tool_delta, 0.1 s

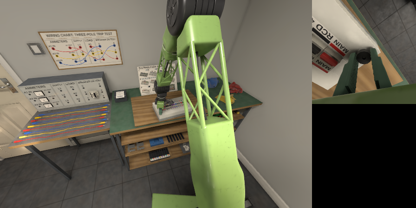R 37 617 663, 0 100 0, -14 0 -99, 26. Base. Head 3 38. Camera 694, 0 62 78, 100 0 0

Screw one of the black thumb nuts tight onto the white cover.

R500500500500500502513 B500500500
